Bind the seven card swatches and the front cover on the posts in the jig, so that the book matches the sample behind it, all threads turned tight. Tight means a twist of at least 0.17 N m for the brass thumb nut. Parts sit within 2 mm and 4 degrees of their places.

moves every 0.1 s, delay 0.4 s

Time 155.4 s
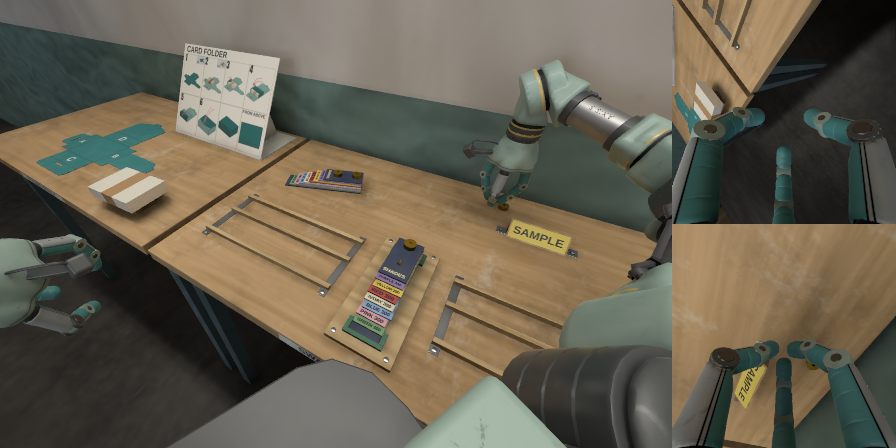C541 R589599382501600501556499583012t500485646i511506646m488507646e615551317 L412581308494584555565545439050t500533647i529484647m472483646e376507223

R500498499500500500500t500493502i507505503m493504503
R504499501500503500500t500486502i514508503m486508503
R511501506500507500500t500487501i513508501m487507501
R521503512500513500500
R531505519501519500500i505503500
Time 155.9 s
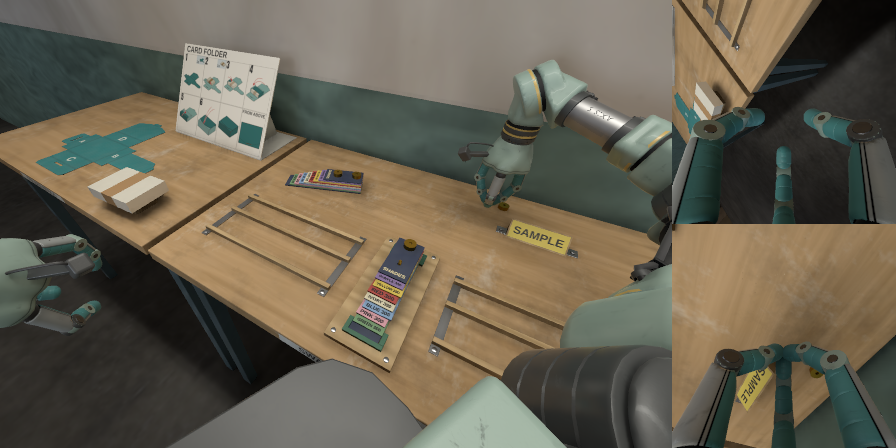C541 R587599381500600500553500585004t500489645i508504645m492505645e615551317 L412581308494584555565545439050t500533647i529484647m472483646e376507223

R538507523501523500500
R541508524500525500500m499501500
R535507521500522500500
R528505517500518499500
R517502510501512499500
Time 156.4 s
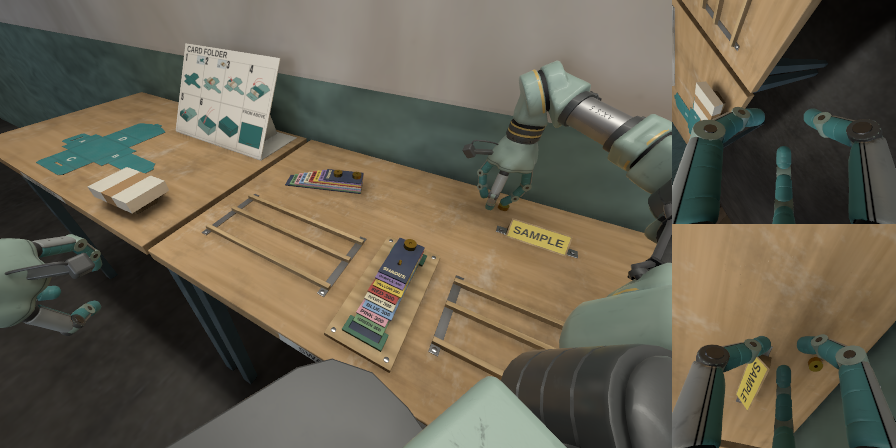C541 R594601386500600500565500576035t500474647i522513646m478512646e614551319 L412581308494584555565545439050t500533647i529484647m472483646e376507223

R509500505
hold
R501498499
hold
hold
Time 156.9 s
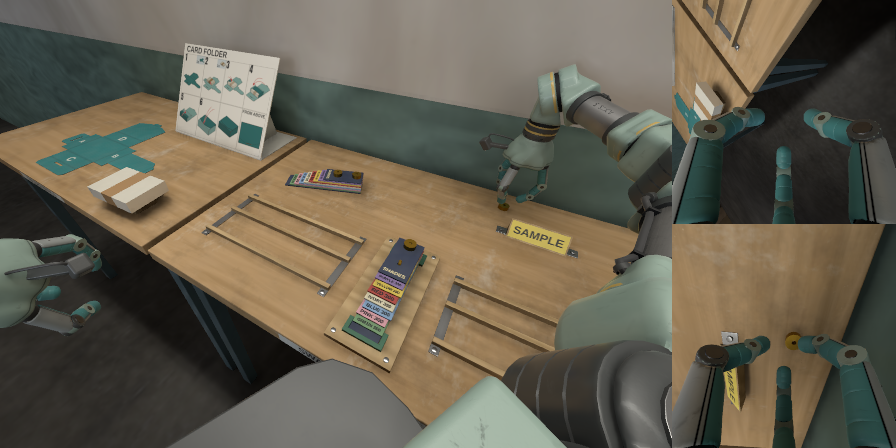C541 R606604393500600500583501556036t500474647i522513647m477513646e610550323 L412581308494584555565545439050t500533647i529484647m472483646e376507223

R501506501
R503514504
R503521504
R502522503500499500500
R501518501
R500511499
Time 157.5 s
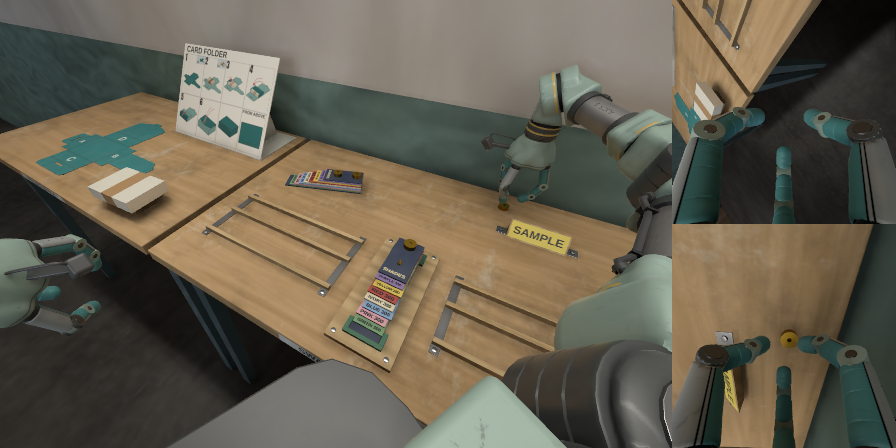C541 R607605394500600500584500555036t500474647i522513647m477513646e610550324 L412581308494584555565545439050t500533647i529484647m472483646e376507223

hold
hold
hold
Rt500504500i497498500m503498500
Rt500512500i490494500m510494500
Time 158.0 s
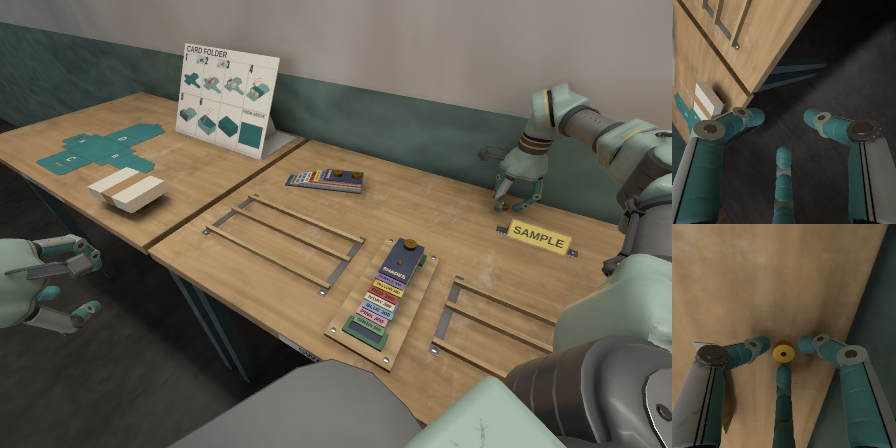C541 R608613395500600500583500556036t500474647i522513646m477513646e609552325 L412581308494584555565545439050t500533647i529484647m472483646e376507223

hold
Rt500501500i498498500m503498500
Rt500502498i496497497m504497497
Rt500506496i492495495m508495495
Rt500508497
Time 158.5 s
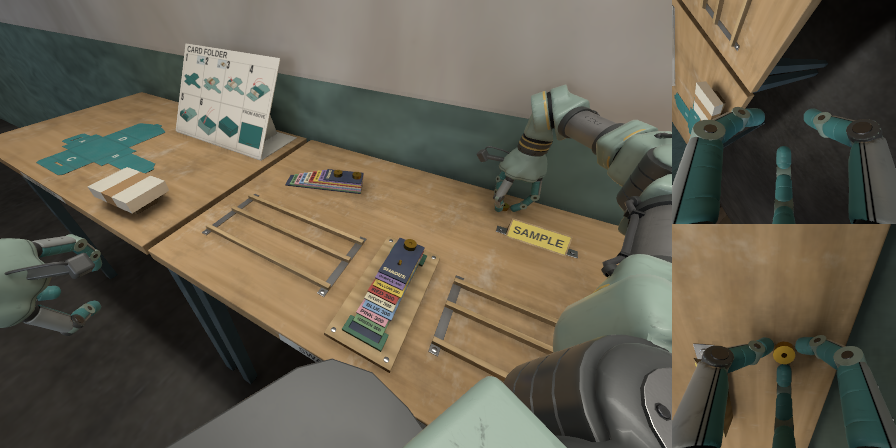C541 R608613396500600500583500556021t500483647i517510647m483510647e609552325 L412581308494584555565545439050t500533647i529484647m472483646e376507224

Rt500507497
hold
hold
hold
hold
R500497499
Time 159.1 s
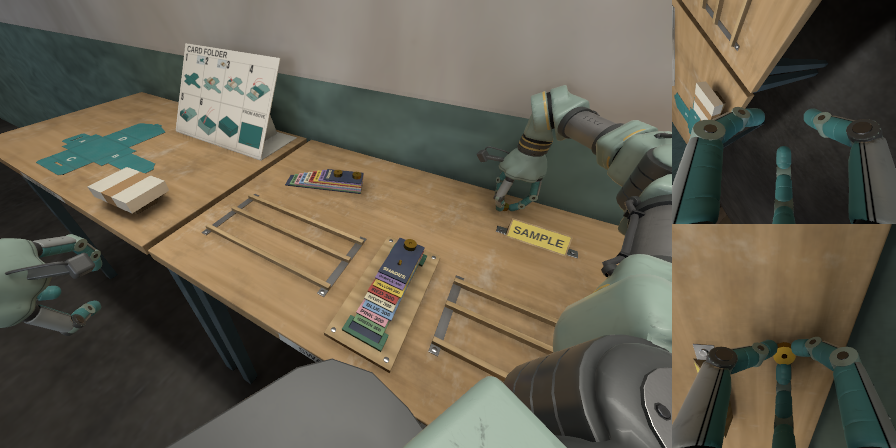C541 R608613395500600500583500556019t500483646i516509646m484509646e609552325 L412581308494584555565545439050t500533647i529484647m472483646e376507223

R500495499
R500491499
R499487498
R497479497500498500500
R493472494500495500500
R481472486500489500500
R470477477500483500500
R461483470500478500500
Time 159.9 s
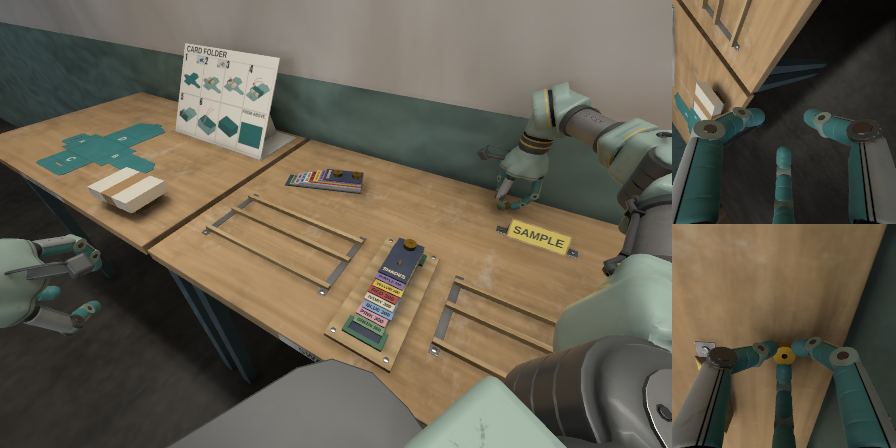C541 R608611395500600500583500556019t500483646i516509646m484509646e609551324 L412581308494584555565545439050t500533647i529484647m472483646e376507223

R458487468500476500500
R456488467500475500500
R456489467500475500500
R456489467500475500500
R456490467500475500500
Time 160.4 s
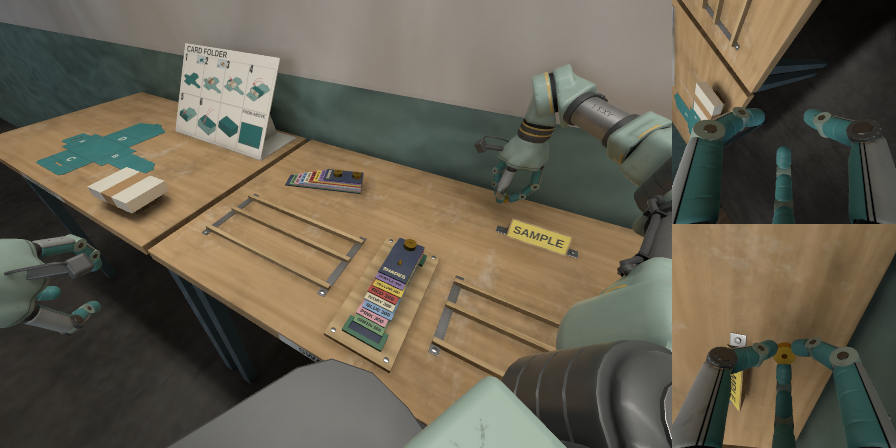C541 R598602389500600500570500571019t500483646i516509646m484509646e614551319 L412581308494584555565545439050t500533647i529484647m472483646e376507223

R456490467499475500500
R456490467499475500500
R456490467499475501500
R456490467500475501500
R456490467500475501500
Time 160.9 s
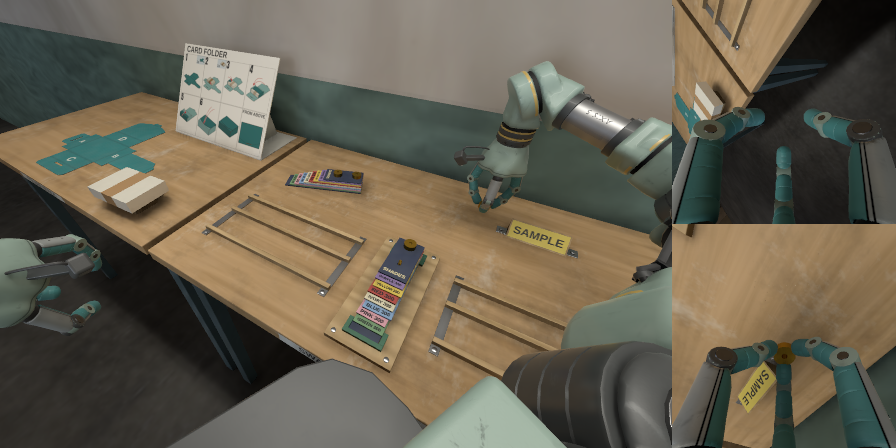C541 R582599377500600501545499589019t500483646i516509646m484509646e616552316 L412581308494584555565545439050t500533647i529484647m472483646e376507223

R456490467500475500500
R456490467499475500500e487489513
R456491467499475500500e486486515
R456492467500475500500
R457494467500475500500
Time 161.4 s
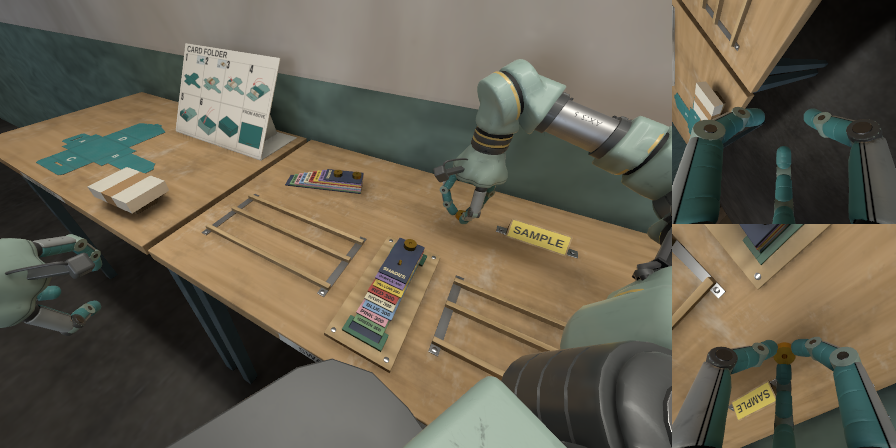C541 R563595363500600501508499600019t500483646i516509646m484509646e615551318 L412581308494584555565545439050t500533647i529484647m472483646e376507223

R457497467500475500500
R458500468500476501500i492497497
R463502472499479501500
R471503477499483501500
R481501485
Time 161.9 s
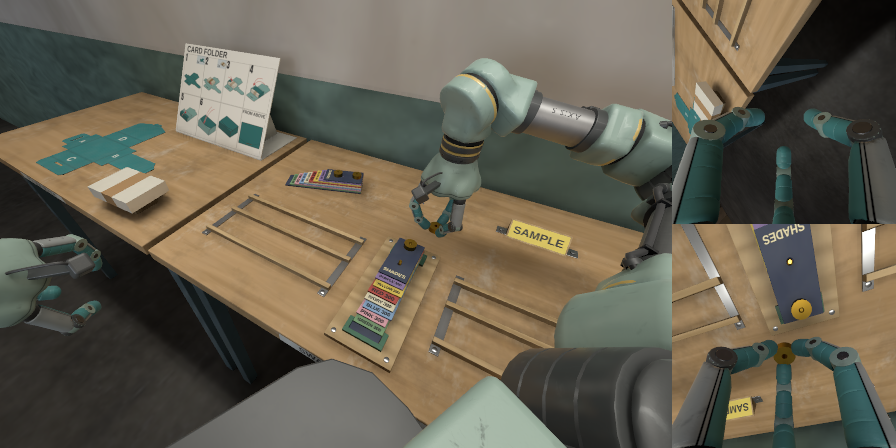C541 R545593350501600501473500596019t500483646i516509646m484509646e608545325 L412581308494584555565545439050t500533647i529484647m472483646e376507224

R491500492500495500500
R497499496500498500500
hold
hold
hold
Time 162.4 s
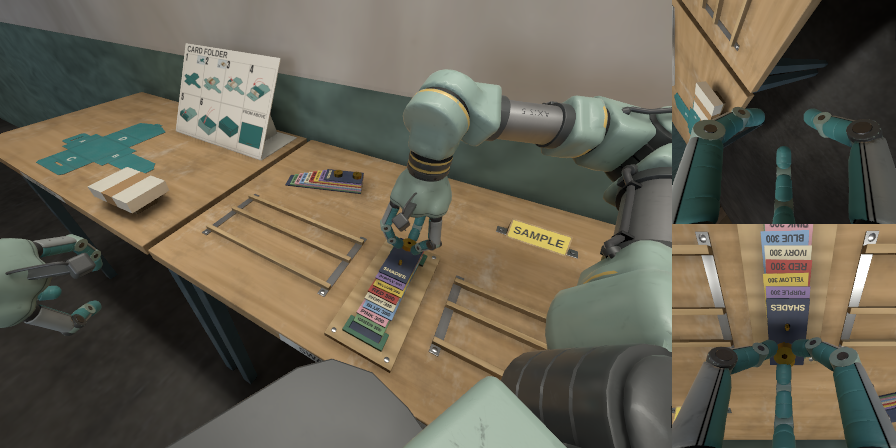C541 R533594341500600500450500587019t500483646i515509646m484509646e602543331 L412582308494584555565545439050t500533647i529484647m472483646e376507224

hold
R500498500
hold
hold
R500499499
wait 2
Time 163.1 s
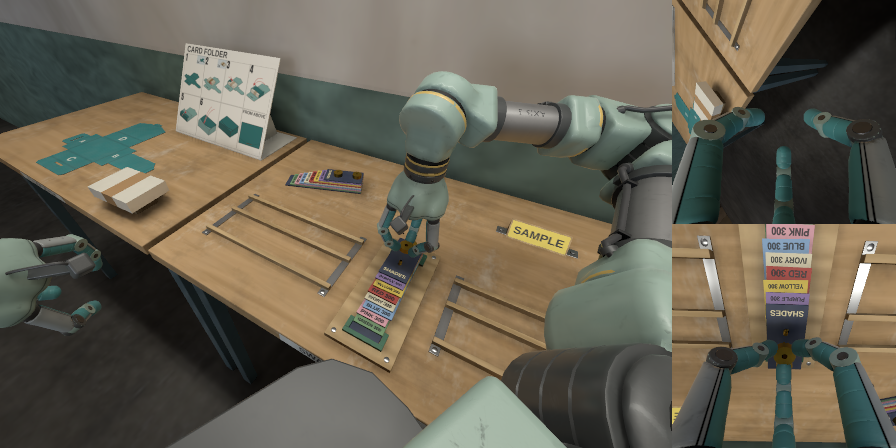C541 R533594341500600500449500586019t500483646i515509646m484509646e602543331 L412581308494584555565545439050t500533647i529484647m472483646e376507223

R498503495
R495508492
R494511491
R495512492
R497509495
R499506497
R500503498
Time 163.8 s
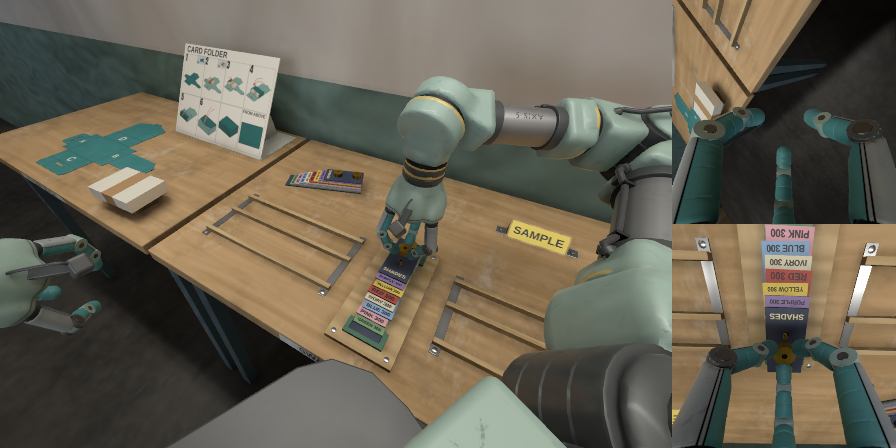C541 R532596340500600500449500586019t500483646i515509646m484509646e601543331 L412581308494584555565545439050t500533647i529484647m472483646e376507224

R500502499
R500502499t500505498i493495496m508495496
R500502499
R500502498
R500502498500504500500
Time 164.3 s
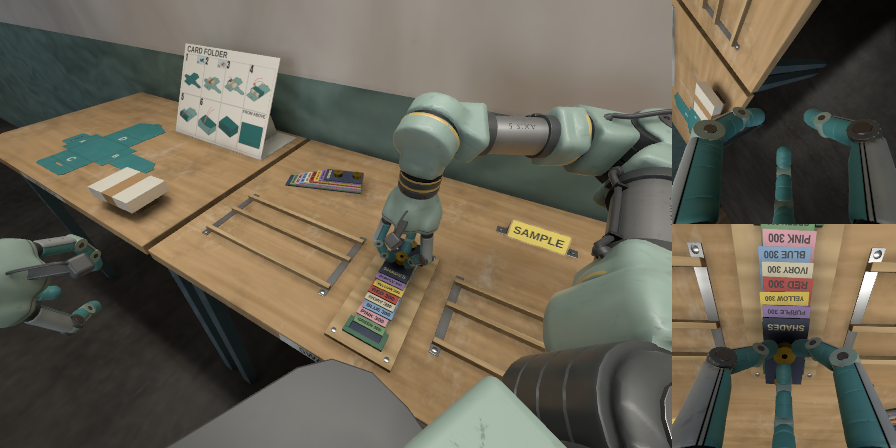C541 R531599339500600500449500586019t500483646i515509646m484509646e601544332 L412581308494584555565545439050t500533647i529484647m472483646e376507224

R500501499500523500500
R500500499500545500500
R500499499500562500500
R499499499501570500500t500503499i495499499m505497498e498502502
R499499499500574500500
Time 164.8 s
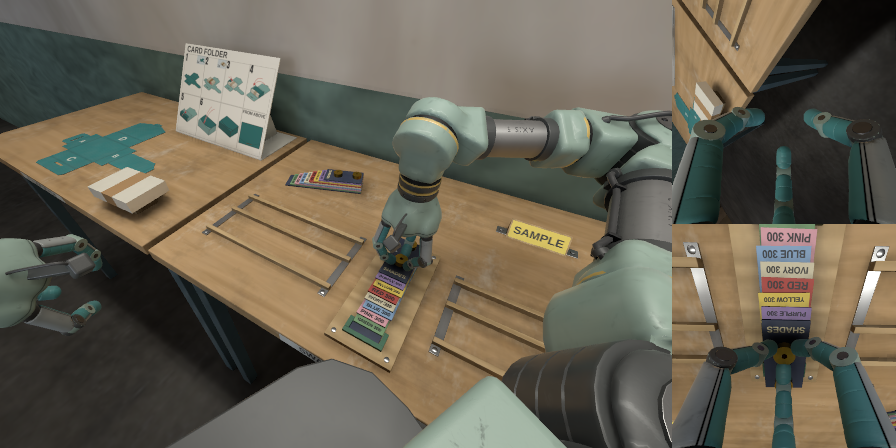C541 R531601339500600500455500589019t500483646i516508646m484509646e601545332 L412581308494584555565545439050t500533647i529484647m472483646e376507223

R499499499500575500500i494499498m505496498
R499499499500575500500t500505498i493497497m506495497
R500499500500575500500i492497496m507494496
R500499500500575500500t500506497m508494496
R500499500500575500500
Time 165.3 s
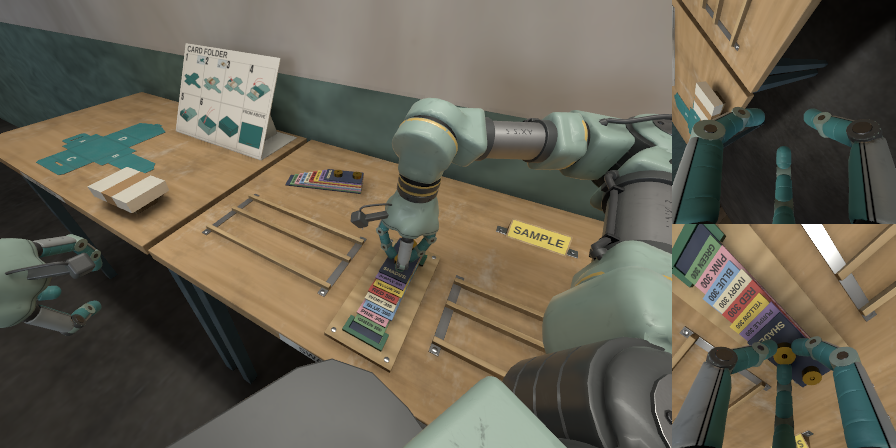C541 R531600339500600500545500590020t500483646i516509646m484510646e600546332 L412581308494584555565545439050t500533647i529484647m472483646e376507224

R500499499500575500500e499502501
R500499499500575500500
R500499499500575500500
R501499499500575500500
R501499499500575500500
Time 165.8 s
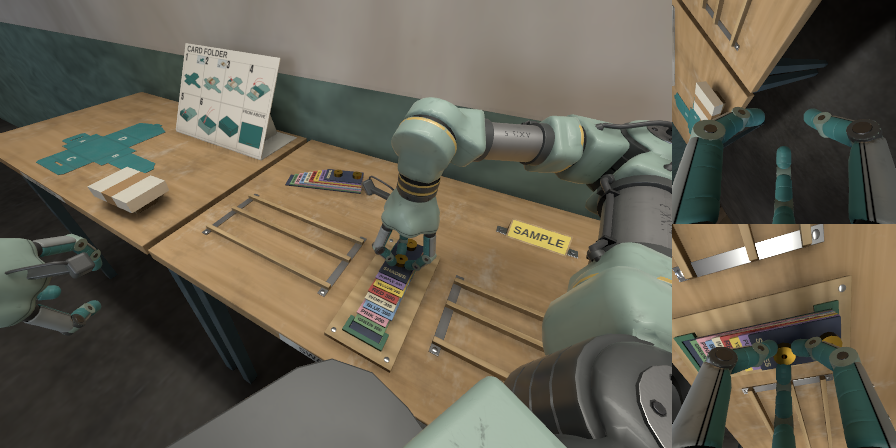C541 R531601339500600500600500507019t500483646i515509646m484509646e600548333 L412581308494584555565545439050t500533647i529484647m472483646e376507223

R501499499500575500500
R500499499500574500500
R500499499500575500500
R500499499500575500500
R500499499500575500500
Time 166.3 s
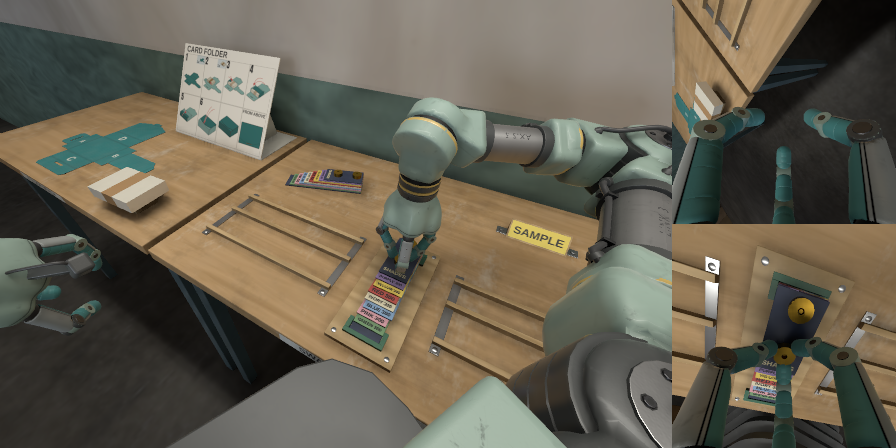C541 R531601339500600500565500424019t500483646i516509646m484509646e600549332 L412581308494584555565545439050t500533647i529484647m472483646e376507223

R500499498500575500500e498502501
R500499498500575500500
R500499498500575500500
R500499498500575500500
R500499498500574500500
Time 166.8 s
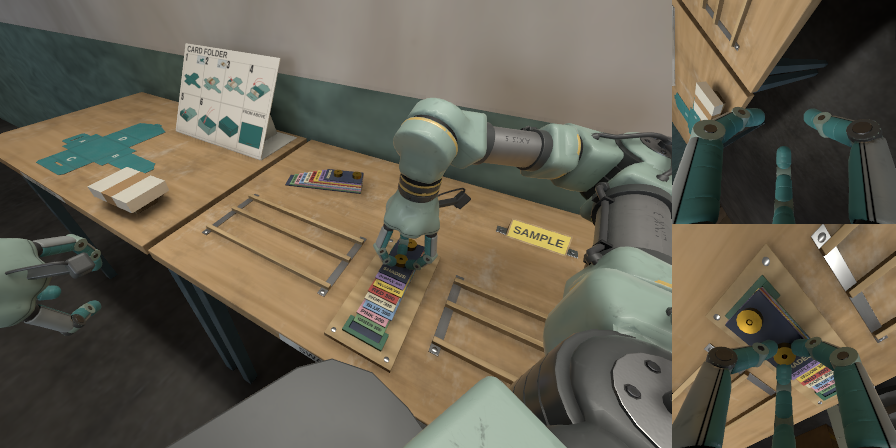C541 R531601339500600500458500409019t500483646i516509646m484509646e600552333 L412581308494584555565545439050t500533647i529484647m472483646e376507224

R500499498500575500500
R500499499500575500500
R500499499500571500500
R500499499500552500500
hold
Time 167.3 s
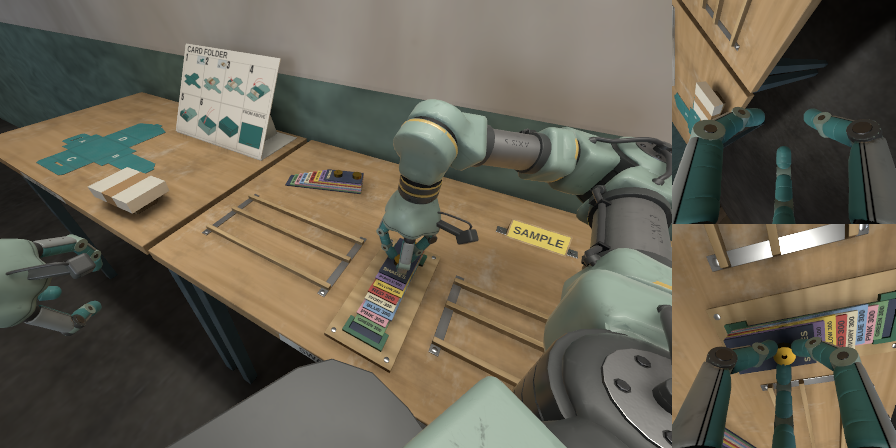C541 R531601339500600501401500490019t500483646i516509646m484509646e600554333 L412582308494584555565545439050t500533647i529484647m472483646e376507224

R500499499
Rt500503499i495499498m505496497
hold
hold
R500499499500498500500t500502499i497499499m503498499
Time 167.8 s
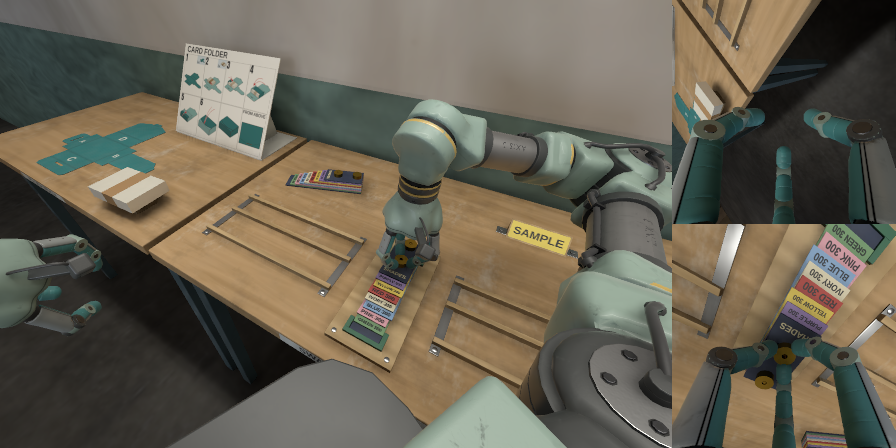C541 R531601339500600500415500553019t500483646i516509646m484509646e599556333 L412582308494584555565545439050t500533647i529484647m472483646e376507224

R500499499500496500500t500501500i499500500m500500501
R499499500500492500500t500499500i501501500m499501500
R499499500500486500500t500497500i502501500m498501500
R499499500500468500500i502501500
R500498499500450500500i502501500
R500498499500437500500i501500500
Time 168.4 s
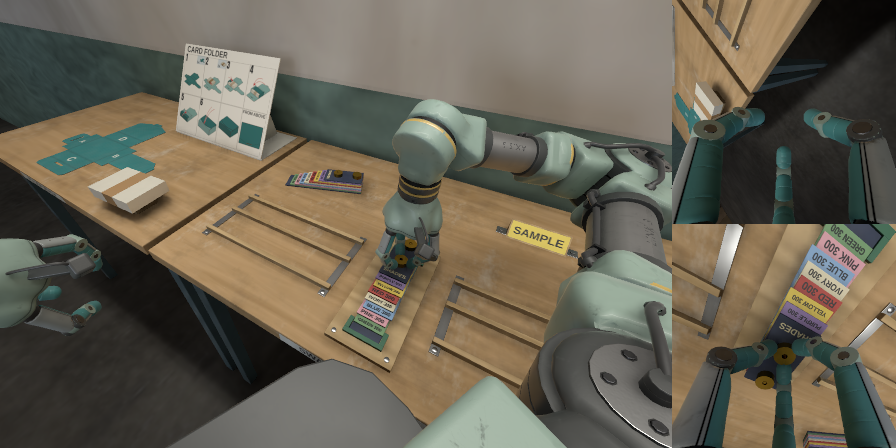C541 R531601339500600500414500550022t500482646i517510646m483510646e599556334 L412582308494584555565545439050t500533647i529484647m472483646e376507224

R500498499500431500500e501491499 Le500501501
R500499499500429500500t500498500i501500500m499501500
R500499499500428500500t500497500i501501500
R500499499500428500500i501501501
R500498498500428500500m499501501
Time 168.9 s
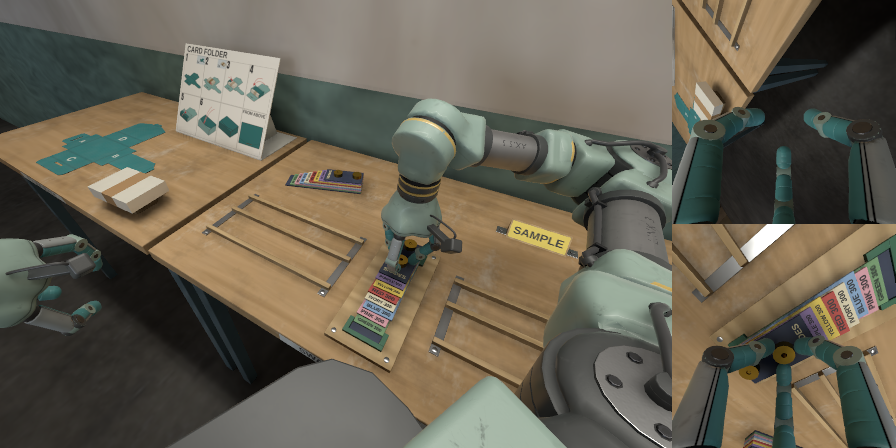C541 R531601339500600500401500488026t500480646i519510646m482511646e600555333 L412582308494584555565545439050t500533647i529484647m472483646e376507224

R500498498500428500500t500499501
R500498499501428500500
R500499499501428500500
R500499499500428500500
R500499499500427500500
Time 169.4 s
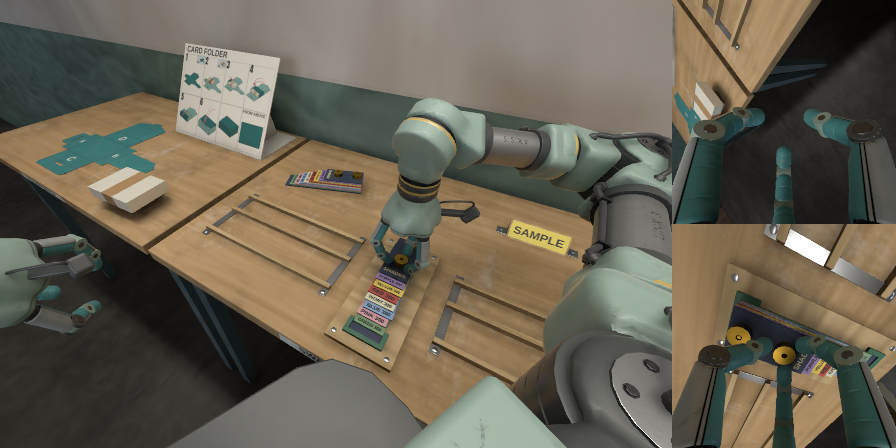C541 R531601339500600500456500410030t500477646i520511647m480512647e600552333 L412581308494584555565545439050t500533647i529484647m472483646e376507223

R500498499500427500500e499494500
R500498499500427500500
R500498499500428500500
R500499499500428500500
R500499499501428500500
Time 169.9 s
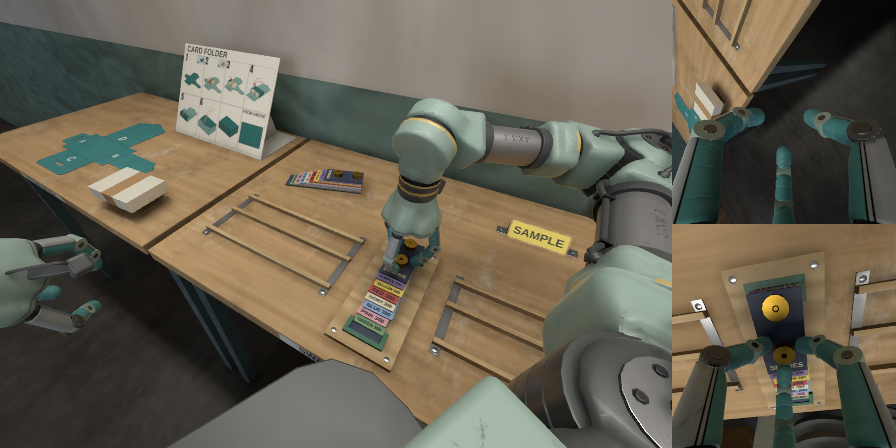C541 R531601339500600500553500415031t500476647i520511647m480512647e600550333 L412581308494584555565545439050t500533647i529484647m472483646e376507223

R500499499501428500500
R500498498500428500500e499493500
R500498498500428500500
R500498498500428500500
R500499499500427500500
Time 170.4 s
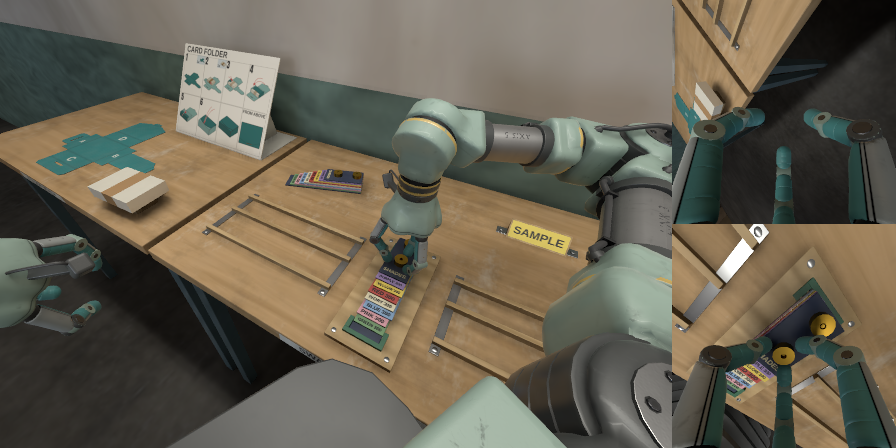C541 R531601339500600500599500489031t500476647i520511647m480512647e600549332 L412581308494584555565545439050t500533647i529484647m472483646e376507223

R500499499500427500500
R500499499500428500500
R499498499500428500500
R499498499500428500500
R500499499500430500500t500505500i496498500m504497500e499493500
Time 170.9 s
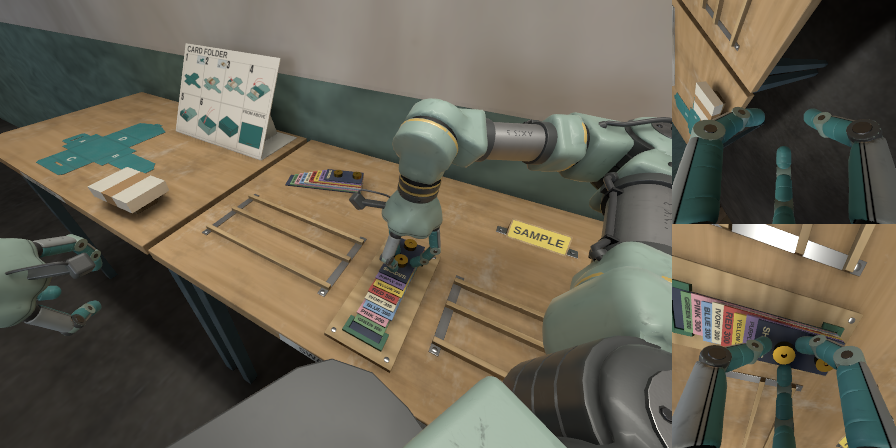C541 R531601339500600500563500578031t500476647i520511647m480512647e601547332 L412581308494584555565545439050t500533647i529484647m472483646e376507224

R500499499500444500500t500506500i495497500m505497500
R500499499501461500500t500506500i495497500m505497500
Rt500502499i498499499m503498499
R500499499500497500500t500505498i495497497m506497497
R500499499500523500500t500508496i491494495m510495494
